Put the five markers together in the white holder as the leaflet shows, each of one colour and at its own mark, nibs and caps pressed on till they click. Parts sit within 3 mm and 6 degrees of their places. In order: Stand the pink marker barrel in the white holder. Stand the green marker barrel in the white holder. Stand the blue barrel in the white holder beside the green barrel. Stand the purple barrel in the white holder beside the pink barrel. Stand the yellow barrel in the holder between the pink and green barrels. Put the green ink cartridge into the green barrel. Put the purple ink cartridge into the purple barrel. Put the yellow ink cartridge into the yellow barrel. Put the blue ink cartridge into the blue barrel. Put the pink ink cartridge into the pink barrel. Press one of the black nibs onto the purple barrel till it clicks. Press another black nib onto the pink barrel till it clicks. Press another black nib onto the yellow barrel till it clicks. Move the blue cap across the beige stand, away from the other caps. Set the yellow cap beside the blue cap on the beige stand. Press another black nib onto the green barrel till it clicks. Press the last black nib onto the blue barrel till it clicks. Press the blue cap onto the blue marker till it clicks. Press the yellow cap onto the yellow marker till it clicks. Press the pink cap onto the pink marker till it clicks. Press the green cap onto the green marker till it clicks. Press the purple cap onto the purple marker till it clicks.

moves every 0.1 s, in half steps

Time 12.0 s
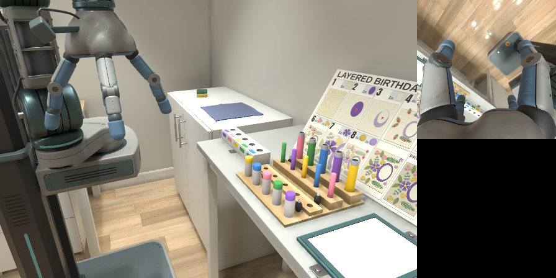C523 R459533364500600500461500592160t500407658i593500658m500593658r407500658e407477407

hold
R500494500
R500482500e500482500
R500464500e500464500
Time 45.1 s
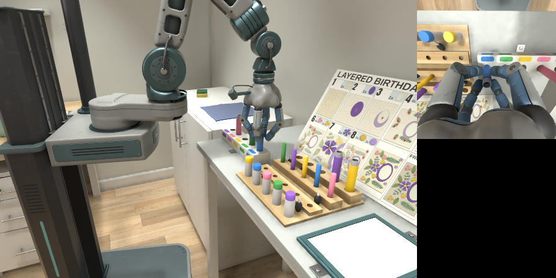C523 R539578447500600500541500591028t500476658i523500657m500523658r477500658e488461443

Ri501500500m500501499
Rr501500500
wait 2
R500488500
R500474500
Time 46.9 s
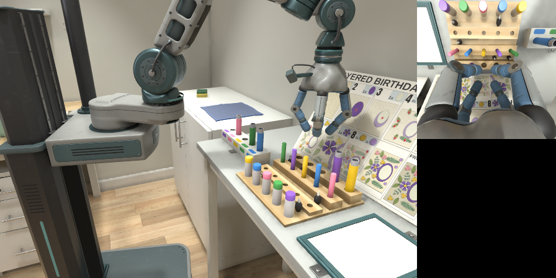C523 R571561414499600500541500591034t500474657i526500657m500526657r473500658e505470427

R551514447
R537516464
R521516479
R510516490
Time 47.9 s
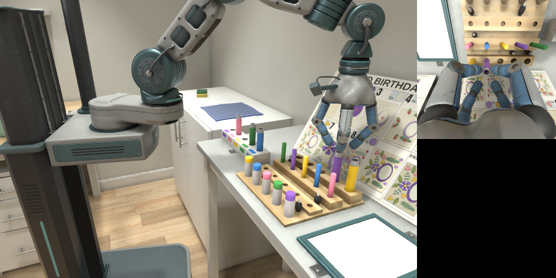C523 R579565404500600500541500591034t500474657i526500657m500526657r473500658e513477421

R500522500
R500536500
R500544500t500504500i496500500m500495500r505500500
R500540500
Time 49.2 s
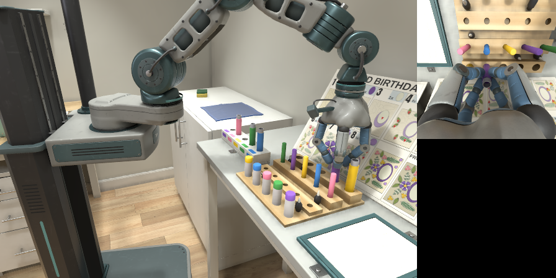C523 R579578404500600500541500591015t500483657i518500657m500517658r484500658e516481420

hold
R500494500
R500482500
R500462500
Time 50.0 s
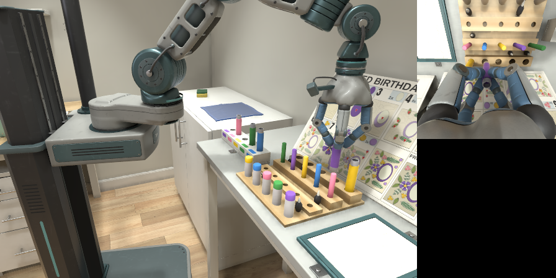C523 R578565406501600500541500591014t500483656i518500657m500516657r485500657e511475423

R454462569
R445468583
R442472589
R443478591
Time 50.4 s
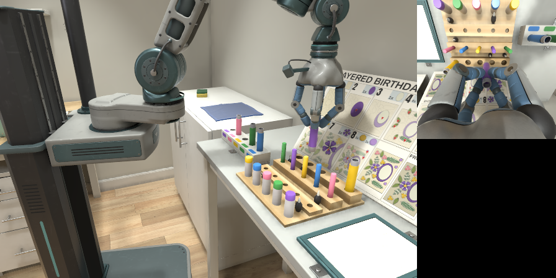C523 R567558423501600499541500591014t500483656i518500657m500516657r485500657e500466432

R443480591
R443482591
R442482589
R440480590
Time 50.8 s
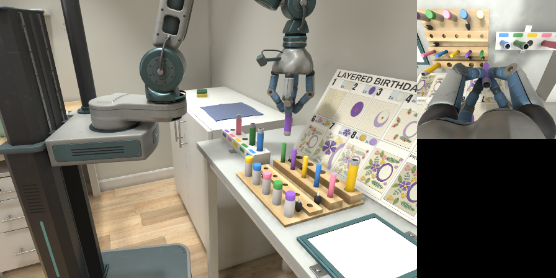C523 R555554442501600499541500591014t500483656i518500657m500516657r485500657e488461440

R441480592
R443480591
R442482589
R442482589
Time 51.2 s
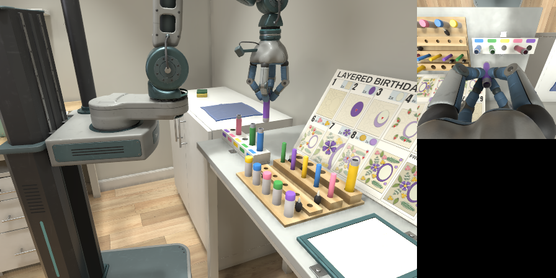C523 R543549461501600499541500591014t500483656i518500657m500516657r485500657e476459446

R443482591
R443486591
R442494589501500502500
R445510583
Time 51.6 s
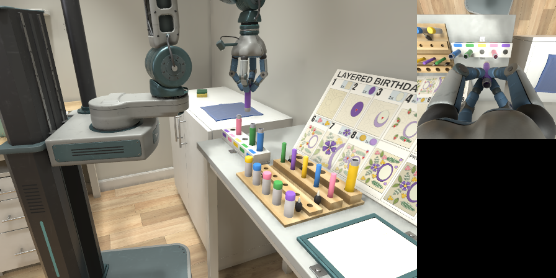C523 R530547480501600499541500591014t500483656i518500657m500516657r485500657e468459451

R453526572
R463542557
R473556542
R483560528
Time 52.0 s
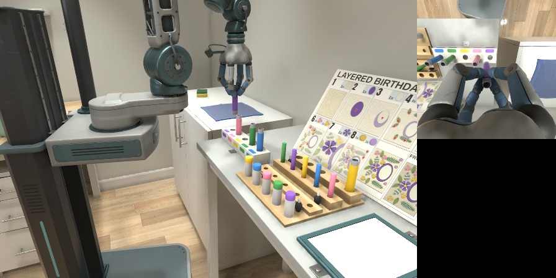C523 R522555492500600499541501591014t500483656i518500657m500516657r485500657e468459456

R490552515
R496538505
R498526501
R500516500
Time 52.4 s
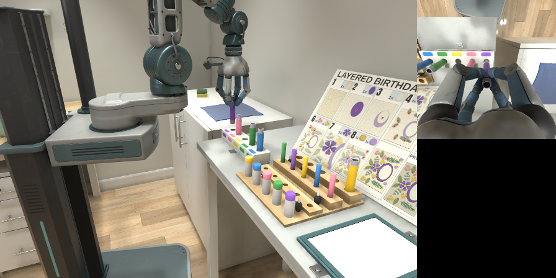C523 R521564494500600500541500591014t500483656i518500657m500516657r485500657e472459459

R500506500
hold
hold
hold
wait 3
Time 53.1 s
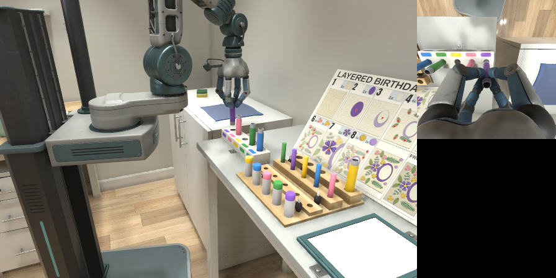C523 R521565494500600500541500591014t500483656i518500657m500516657r485500657e472459460

R502510499
R503518501
R503522501
R502520499
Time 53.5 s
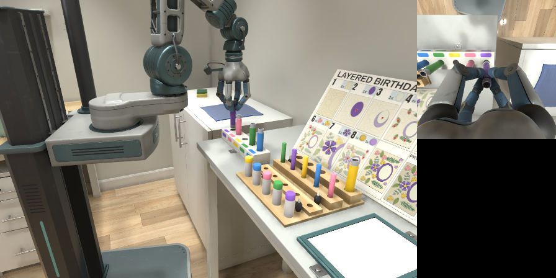C523 R521569494500600500541500591014t500483656i518500657m500516657r485500657e474459461

R499522498
R500524500
R501526502
R500528500
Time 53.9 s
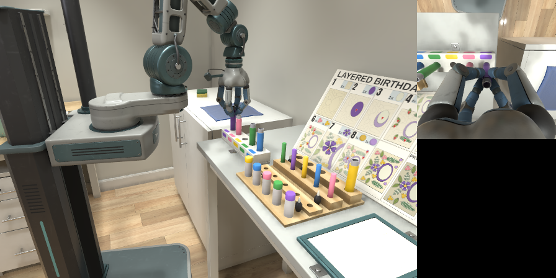C523 R521574494500600500541500591014t500483656i518500657m500516657r485500657e478460463

R499526498
R500520500
R500514500
R500508500
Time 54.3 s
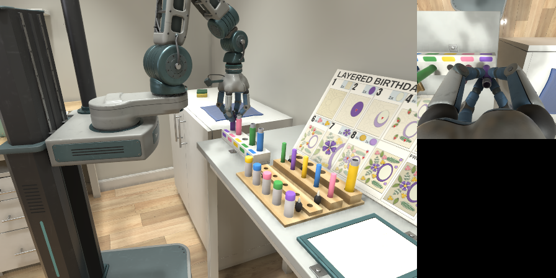C523 R521578494500600500541500591014t500483656i518500657m500516657r485500657e481460466

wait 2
Rt500505498i491500496m501491496r509500496
Rt500501500i499500500m500499500r501500500
Rt500498500i502500500m500502500r498500500
R500502500t500496500i504500500m500504500r496500500
Rt500495499i504500499m500504499r496500499
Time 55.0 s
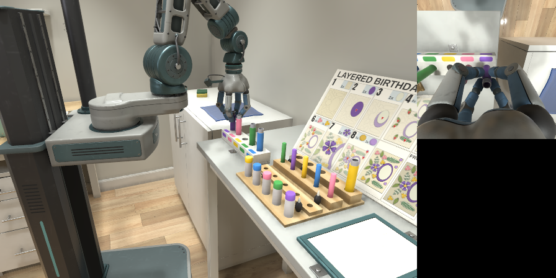C523 R521578494500600500541500591019t500481657i520500657m500518658r482500658e481460466

hold
Rt500498500i502500500m500504500r495500500
Rt500499501
Rt500499501
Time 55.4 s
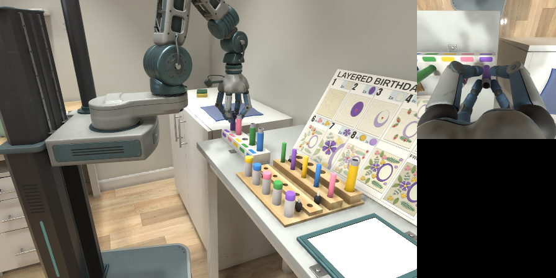C523 R521578494500600500541500591027t500477657i523500657m500523657r477500657e481460466

Ri501500501
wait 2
R500486500
R500470500
R500450500
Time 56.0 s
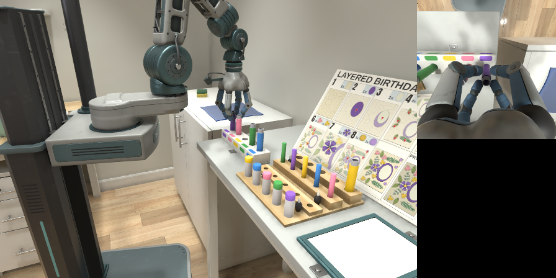C523 R521575494500600500541500591028t500476657i524500658m500524657r476500658e479460464

R503438494
R514444476
R528458455t500497500i503500500m500503500r497500500
R544474430
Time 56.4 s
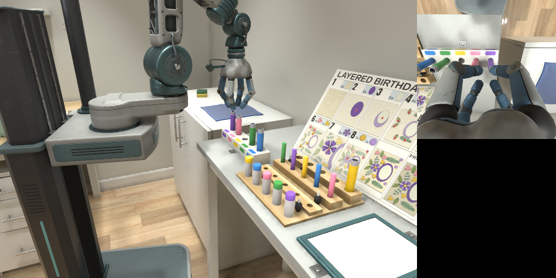C523 R524564490500600500541500591029t500476657i524500658m500524657r476500658e473459458

R555482413r498500500
R560490401
R559494401
R560496403
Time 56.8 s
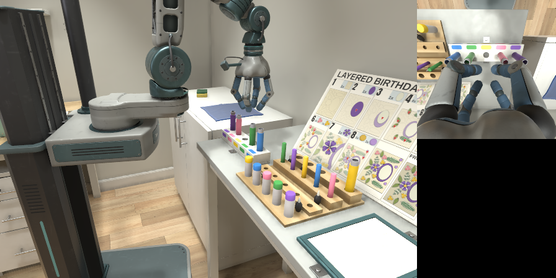C523 R536561470500600500541500591034t500473657i527500658m500526657r474500658e477459450

R560498403
R560498403
R559498404
R559498404
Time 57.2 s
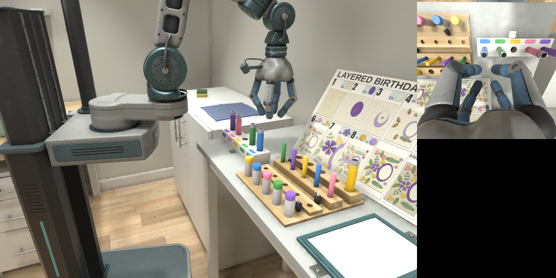C523 R549561450499600500541500591034t500473657i527500658m500526657r474500658e486461443

R559498401
R559496401
R559496404
R559498404
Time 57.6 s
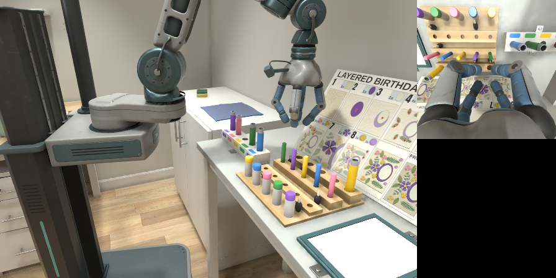C523 R561560429499600500541500591034t500473657i527500658m500526657r474500658e496464434

R560500403
R560500403
R559500404
R555504410
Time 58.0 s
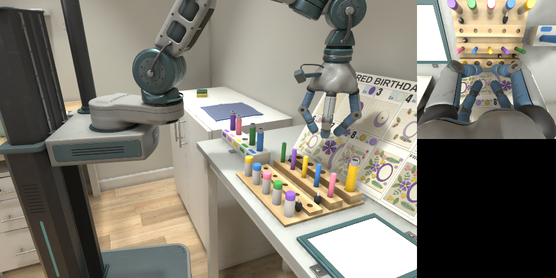C523 R574560409499600500541500591034t500473657i527500658m500526657r474500658e508472424

R550510417
R540518437
R528520455
R516518475
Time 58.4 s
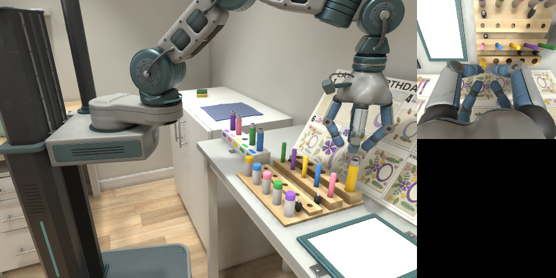C523 R582563395499600500541500591034t500473657i527500658m500526657r474500658e516482416

R509516488
hold
R502504499
hold
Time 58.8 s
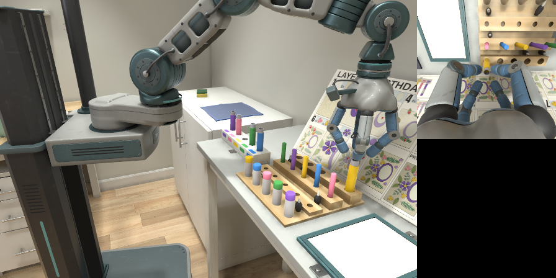C523 R584565393500600500541500591034t500473657i527500658m500526657r474500658e517483415

hold
hold
R498510501
R498522501
R500536500
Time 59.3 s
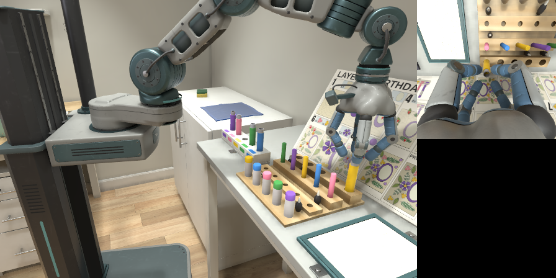C523 R584568393500600500541500591034t500473657i527500658m500526657r474500658e517484415

R500544500t500504500i494500500m500495500r505500500
R500540500
R500528500t500504500i494500500m500495500r505500500
R498520501t500504500i494500500m500495500r505500500
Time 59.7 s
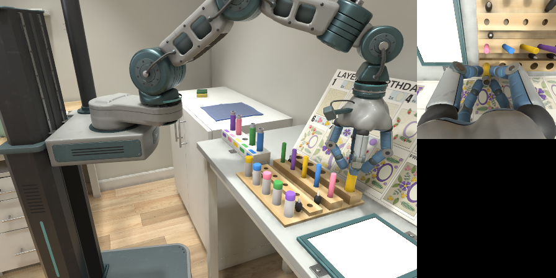C523 R583576393500600500541500591025t500478657i521500658m500522657r479500658e519486414

R500516500t500504500i494500500m500495500r505500500
R500510500t500504500i494500500m500495500r505500500
R500506500t500504500i494500499m500495500r505500500
Rt500504500i499500499m500500499r500500499
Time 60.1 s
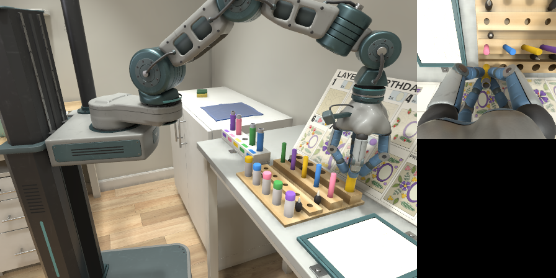C523 R583578393500600500541500591017t500482657i517500659m500518658r482500659e520487414

Rt500501499i495500498m500496498r505500498
Rt500505497i488500494m500489494r512500494
Rt500509495i481500490m500482491r518500491
Rt500511494i480500489m500481490r520500489
R500494500t500510495
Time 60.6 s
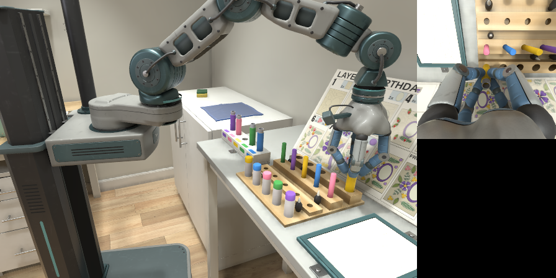C523 R583578393500600500541500591014t500483656i516500658m500516657r483500657e520487414

R500482500
R500462500r519500490
R500442500
R494436510
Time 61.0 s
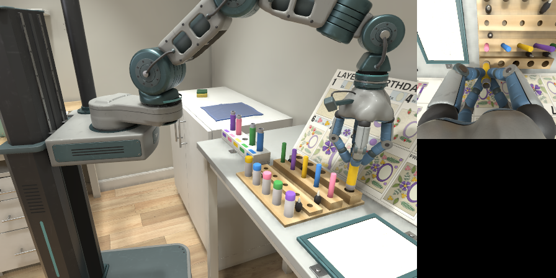C523 R583569393500600500541500591014t500483656i516500658m500516657r483500657e518484415

R484444525
R469454547
R454460566
R443466579
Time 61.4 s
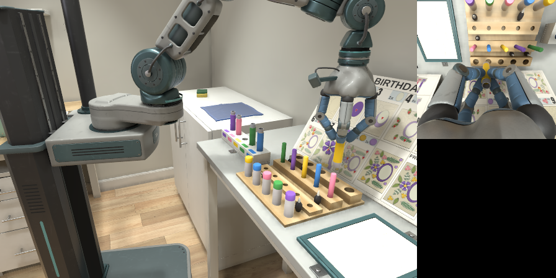C523 R576559404501600500541500591014t500483656i516500658m500516657r483500657e510475421

R440472586
R441476587
R441478587
R439478588
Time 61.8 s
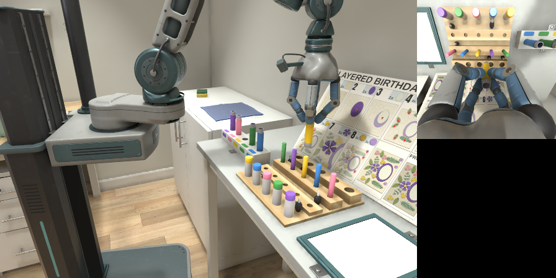C523 R563554422501600499541500591014t500483656i516500658m500516657r483500657e497465431

R439478588
R439478588
R439478588
R439480588
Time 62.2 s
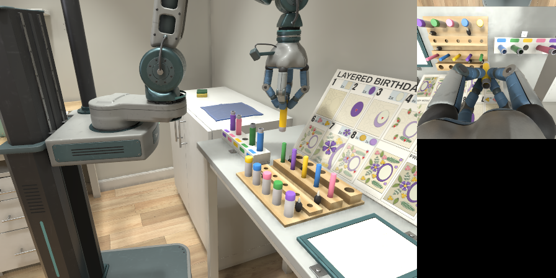C523 R551550441501600499541500591014t500483656i516500658m500516657r483500657e484460439

R439480588
R439484588
R441492587
R446508580
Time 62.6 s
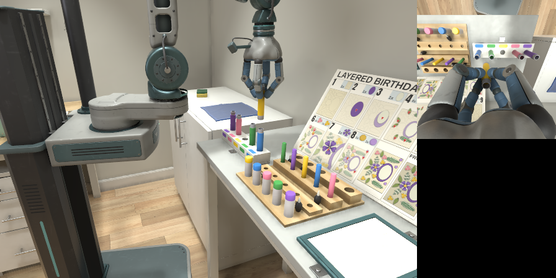C523 R538547459501600499541500591014t500483656i516500658m500516657r483500657e472459444

R452524570
R462542555
R472556541
R482558526
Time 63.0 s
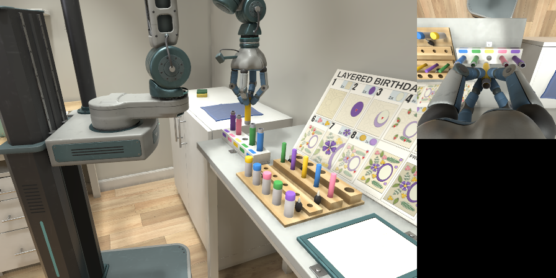C523 R531557470500600499541501591014t500483656i516500658m500516657r483500657e469459448

R490550515
R495538507
R498526501
R502514499
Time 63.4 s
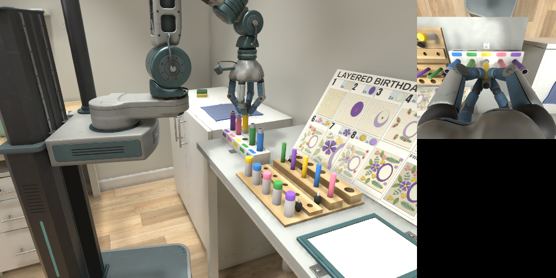C523 R530564471500600500541500591014t500483656i516500658m500516657r483500657e473459450

R502506499
R500502500
hold
hold
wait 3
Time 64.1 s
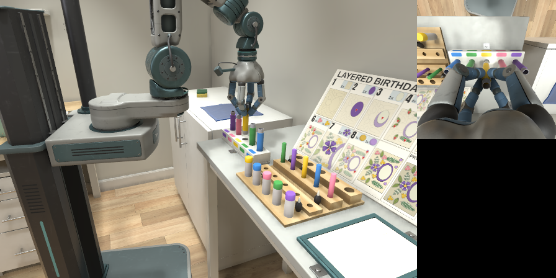C523 R530565471500600500541500591014t500483656i516500658m500516657r483500657e474459450

R500508500
R499518503
R499522503
R501522502
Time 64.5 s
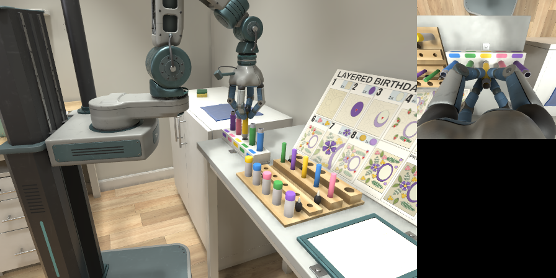C523 R530569471500600500541500591014t500483656i516500658m500516657r483500657e476459451

R500520500
R500522500
R500526500
R500530500
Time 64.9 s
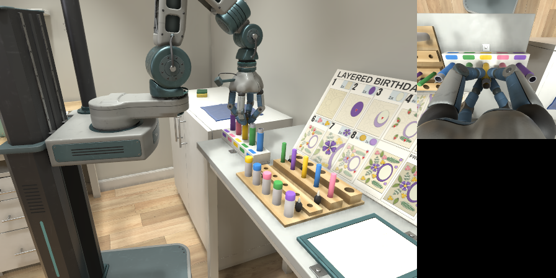C523 R530574471500600500541500591014t500483656i516500658m500516657r483500657e480460453

R500526500
R500520500
R500514500
R500508500
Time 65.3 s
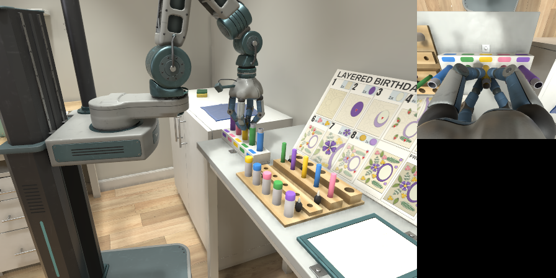C523 R530578471500600500541500591014t500483656i516500658m500516657r483500657e483460454

R500504500
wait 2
Rt500507497i485501493m500487494r515501493
Rt500502499i495500498m500496498r505500498
Rt500499500i501500500m500501500r499500500
Rt500497500i503500500m500503500r497500500
Rt500495500i505500500m500505500r495500500
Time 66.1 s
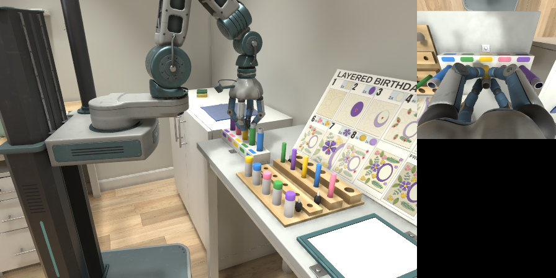C523 R530578471500600500541500591019t500481657i518500658m500519657r481500658e483460454

Rt500493500i508500499m500506499r494500499
Rt500496500i506500499m500505500
Rt500498501r498500500
Rt500500501i501500500
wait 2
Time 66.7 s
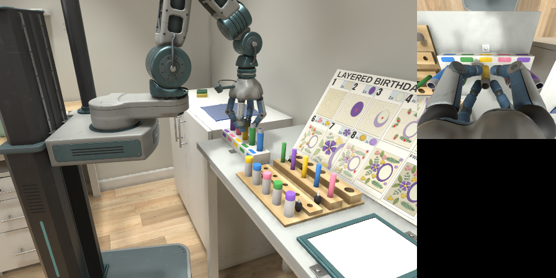C523 R530578471500600500541500591029t500476658i524500657m500524657r476500658e484460454

hold
R500486500
R500470500
R501454497
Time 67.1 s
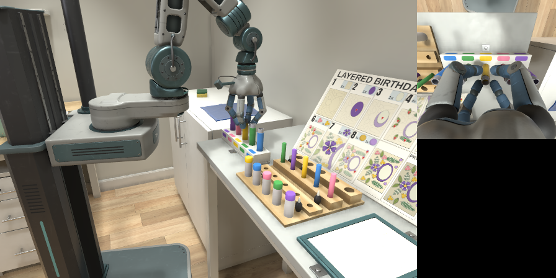C523 R530574471500600500541500591029t500476658i524500657m500524657r476500658e481460453

R505444493t500501500i499500500r501500500
R516450475t500504498i494500497m500495498r506500497
R528464452t500501500i499500500m500501500r501500500
R544480427t500504499i494500498m500494498r506500498
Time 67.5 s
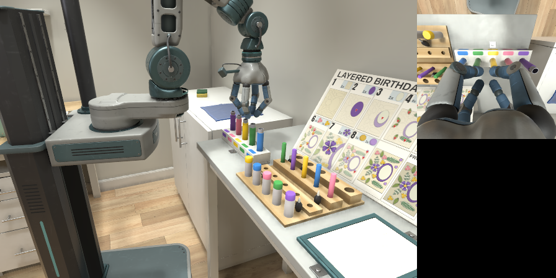C523 R534565464500600500541500591025t500478657i522500656m500523656r479500656e476459449

R555490413t500507497i490500495m500489495r511500495
R558500406t500510495i486500493m500485493r515500493
R558506406t500496501i504500502m500504502r495500502
R555512413i509500505m500509505
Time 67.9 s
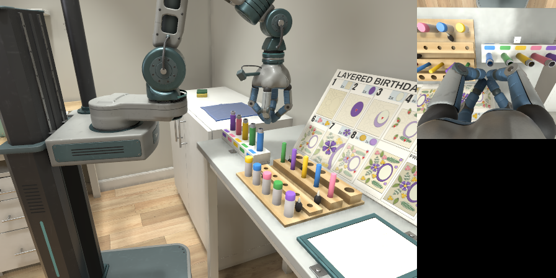C523 R546565445499600500541500591014t500482655i515500654m500516654r485500654e484460442

R548516421
R536520441
R523522460
R513522479
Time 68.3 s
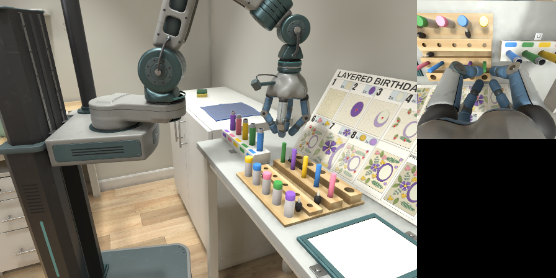C523 R553569434499600500541500591026t500477657i522500657m500522657r478500657e493463436

R506518490
R503510496
hold
R500500500
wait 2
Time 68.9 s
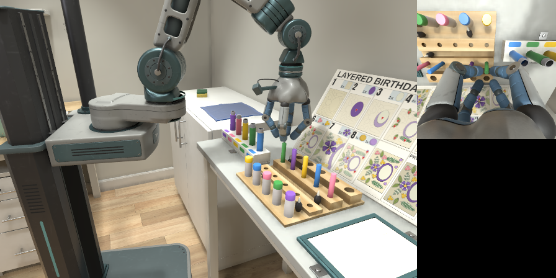C523 R553571433500600500541500591026t500477657i522500657m500522657r478500657e495464436

R498510501
R498522501t500504500i495500500m500495500r504500500
R500528500
R500526500i495500500m500495500r504500500
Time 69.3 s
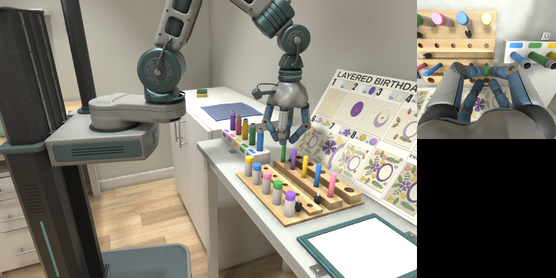C523 R553575433500600500541500591020t500480657i519500657m500519658r480500657e497465436

R499522498t500504500i495500500m500495500r504500500
R500518500i495500500m500495500r504500500
R500512500t500504500i495500500m500495500r504500500
Rt500504500i495500500m500495500r504500500
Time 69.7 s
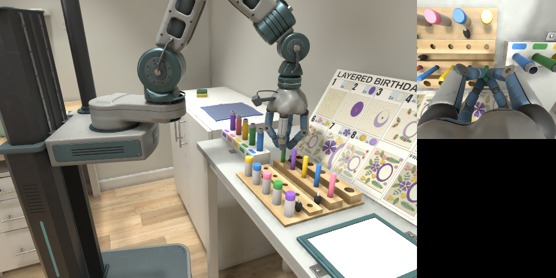C523 R553579433500600500541500591011t500484657i514500658m500514658r484500657e499466436

R500502500t500504500i499500500m500497500r499500500
Rt500502499i495500497m500495497r504500498
Rt500505496i488500493m500488493r512500494
Rt500509494i482500489m500482489r518500490
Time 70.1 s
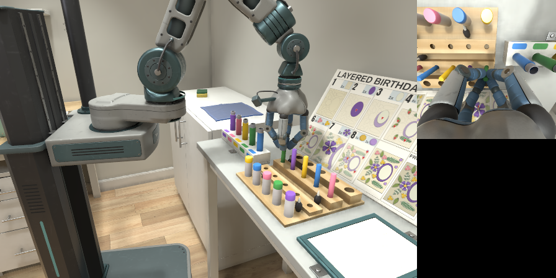C523 R553579433500600500541500591008t500485657i512500657m500512657r485500657e499466436

Rt500510494
R500492500
R500480500
R498456501
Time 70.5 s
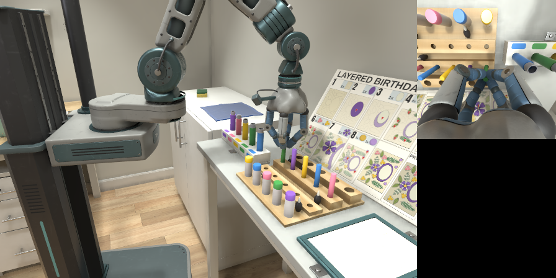C523 R553577433500600500541500591006t500486656i512500657m500512657r486500657e498465436

R498432501
R491416512
R478414530
R465420552
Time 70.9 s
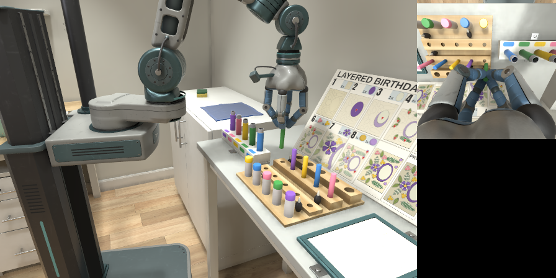C523 R551561436501600500541500591006t500486656i512500657m500512657r486500657e487461437

R453428567
R447438573
R446448576
R453462567
